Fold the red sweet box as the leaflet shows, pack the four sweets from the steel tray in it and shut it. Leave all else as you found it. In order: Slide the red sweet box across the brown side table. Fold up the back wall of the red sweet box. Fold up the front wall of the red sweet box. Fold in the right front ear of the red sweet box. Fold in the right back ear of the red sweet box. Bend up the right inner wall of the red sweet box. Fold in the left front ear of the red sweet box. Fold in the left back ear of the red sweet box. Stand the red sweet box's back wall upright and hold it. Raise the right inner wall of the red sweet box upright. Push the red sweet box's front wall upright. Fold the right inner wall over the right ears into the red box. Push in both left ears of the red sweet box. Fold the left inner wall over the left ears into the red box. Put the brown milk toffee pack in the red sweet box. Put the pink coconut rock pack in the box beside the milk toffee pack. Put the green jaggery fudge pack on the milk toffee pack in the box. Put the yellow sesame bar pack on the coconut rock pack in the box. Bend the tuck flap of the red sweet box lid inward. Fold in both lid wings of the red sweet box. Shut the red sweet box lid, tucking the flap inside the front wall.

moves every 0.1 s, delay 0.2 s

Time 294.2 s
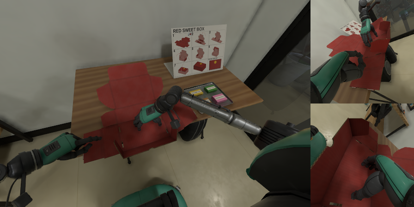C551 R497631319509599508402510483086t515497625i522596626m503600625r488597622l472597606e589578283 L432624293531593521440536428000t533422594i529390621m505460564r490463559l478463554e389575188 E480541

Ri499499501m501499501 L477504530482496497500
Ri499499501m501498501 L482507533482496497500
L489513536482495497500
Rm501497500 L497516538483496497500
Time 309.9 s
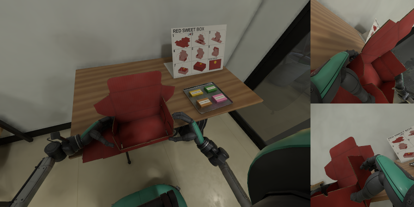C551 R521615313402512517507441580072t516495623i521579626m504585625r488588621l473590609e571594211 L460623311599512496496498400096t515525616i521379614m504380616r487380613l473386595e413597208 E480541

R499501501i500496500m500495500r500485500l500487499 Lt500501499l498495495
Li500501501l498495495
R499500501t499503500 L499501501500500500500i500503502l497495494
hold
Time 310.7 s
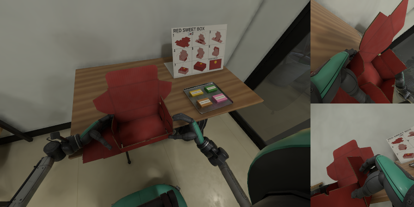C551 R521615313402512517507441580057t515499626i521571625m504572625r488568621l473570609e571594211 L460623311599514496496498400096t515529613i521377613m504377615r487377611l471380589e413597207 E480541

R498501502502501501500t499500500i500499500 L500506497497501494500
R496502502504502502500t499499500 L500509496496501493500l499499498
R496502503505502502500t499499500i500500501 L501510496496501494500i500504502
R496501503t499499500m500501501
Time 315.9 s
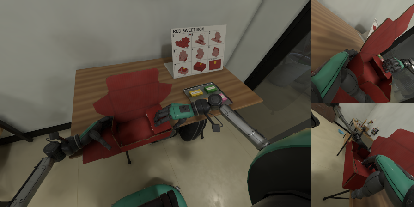C551 R516622318460591493410459486087t515497625i521599625m505599625r487598621l472597606e597585257 L459623311599511496496498400096t515528614i521379614m504377615r487377611l471379588e413597208 E480541

R499502513499488500500 Ll496499497
Rm499497500 Ll496499497
Ri499498501 Ll496499497
Ll496498497
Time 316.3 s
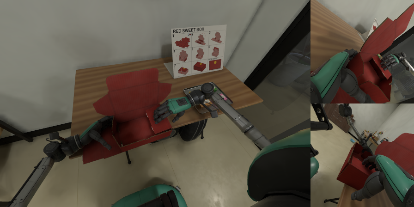C551 R516623323461591486414459470089t515496624i521600625m504599625r487598621l472597606e592585268 L459623311599511496496498400096t515528614i521378614m504377615r487377611l471379588e413597208 E480541

Rm499496500 Ll496498497
R499502501t500506500i500499500m500499500r500494500l500495502 Ll496499497
Rt500512500r500488500l500489503 Li499502501l496499497
R498502500t500512500m500501500r500488500l500488502 Ll496499497
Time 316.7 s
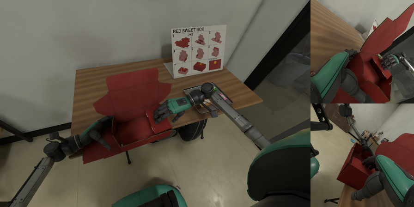C551 R516623323461591487414459471087t515497624i521599625m504598625r487597621l472596607e592585268 L459623311599511496496498400096t515528614i521378614m504377615r487377611l471379588e413597208 E480541

R497501500t500512500r500501500l500488501 Ll496499497
R497502500t500512500r500502500l500493499 Ll495499497
R498502500500500500500t500502500i500497500m500498500r500501500l500506499 Li500501501l495499497
R498502500t500504500i500494501m500496500r500498500l500514498 Ll495499497
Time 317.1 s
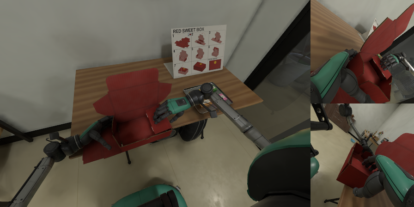C551 R515623323461591487414459471072t515512624i521599625m504599625r487593621l473580610e592585268 L459623311599511496496498400096t515528614i521378614m504377615r487377611l471379588e413597208 E480541

R497501500t500503500i500493501m500495501l500512499 Ll496499497
R497501500i500494501l500504499 Ll496499497
R498501500t500504499i500494500m500496500r500498500l500498501 Ll496499497
R498501500499499500500i500495500 Ll496498497
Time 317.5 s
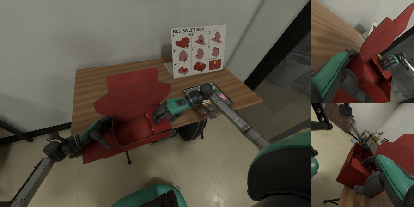C551 R514623322461591487414458470063t515516624i521594626m504595626r487591621l473592608e592586267 L459623311599511496496498400096t515528614i521378614m504377615r487377611l471379588e413597208 E480541

Rt500503499i500495500m500497499l499500500 Ll496498497
R498501501t500503500i500495500m500496500r500498500l500499500 Ll496498497
R498502500500500500500i500495500l500498500 Ll496498497
R498502500501500498500t500503500i500495500m500496500l500498500 Ll496498497
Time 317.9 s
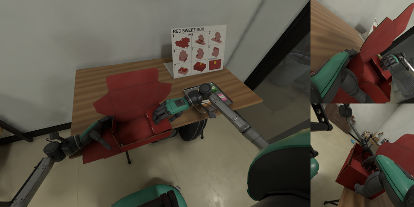C551 R513623322460591486414458470057t515519624i521591625m504592625r487590621l472589609e592586268 L459623311599511496496498400096t515528614i521378614m504377615r487377611l471379588e413597208 E480541

R498503501503500493500i500495500r500498500l500498500 Li501502501l496498497
R497504502504499488500t500503500m500497500l500498500
R497505503505499486500t500503500i500495500l500498500 Li501502500l496498497
R497505503505499486500t500504499m500498500r500499500l500498500 Li500502500l496498497
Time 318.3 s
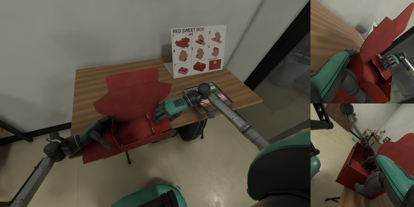C551 R513624322468594489411466468052t516521624i521588625m504589625r487587621l472586609e592585269 L459623311599511496496498400096t515528614i521378614m504377615r487377611l471379588e413597208 E480541

R497505503505500487500i500496500m500498500r500499500l500498500 Ll496498497
R498505502503500490500m500497500l500498500 Li500502501l496498497
R499503501502500494500t499503500i500497500r500499500 Ll496498497
Rl500499500 Ll496498497
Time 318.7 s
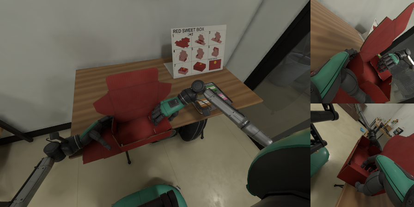C551 R513625323485599495407484466047t516524623i521585625m504586625r488586621l472584609e592583272 L459623311599511496496498400096t515528614i521378613m504377615r487377611l471379588e413597208 E480541

R499501501500500500500i500497500r500499500l500499500 Ll496498497
Rt500503500m500498500r500499500 Ll496498496
Rl500499500 Li500502502l496498497
R499502501501500498500r500499500l500499500 Ll496498497
R499503501501499495500t500504499i500497500 Ll496499497
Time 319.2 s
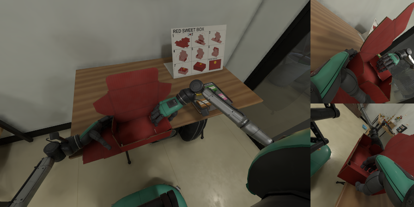C551 R513626323487599496407486466044t516525624i521584625m504585625r488585621l472582609e592583273 L459623311599511496496498400096t515529613i521378613m504377615r487377611l471378588e413597208 E480541

R499504502502499494500m500498500r500499500l500499500 Ll496499497
R499504502502500494500 Ll496499497
R499504501502500494500t499504500r500499500 Ll496498497
R499504501502500493500t499505500i500497501m500499500l500499500
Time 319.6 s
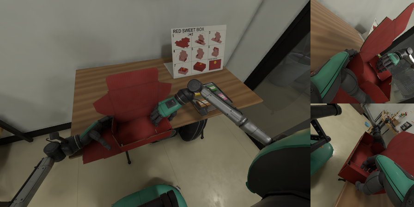C551 R513626323494600498407494465041t516526623i521582625m504583625r488584621l472581609e592582274 L459623311599511496496498400096t515529613i521378614m504377615r487377611l471379588e413597208 E480541

R499504502502499493500t500506499i500496500m500498500r500499500
R499504502502499494500t500507499i500495500m500497500r500498500l500498500
R499504501502499494500t501508498i500494500m500496500
R499504501502500494500t500509498r500498500l500498500
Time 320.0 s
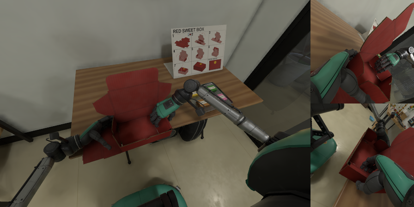C551 R513627323503600501407504464037t516528623i521580625m504581625r488583621l472580609e591581276 L459623311599511496496498400096t515529613i521378614m504377615r487377611l471379588e413597208 E480541

R498504501502500494500t500510498i499494500m500496500r500498500l500498500 Ll497498496
R498504501502500494500t500511497i499494499l500498500 Ll497498496
R498504501t501513497i500494499m500496499r500498500l500498500 Ll497498497
Rt501514496i500494499m500497499r500498500l500497500 Li500503501
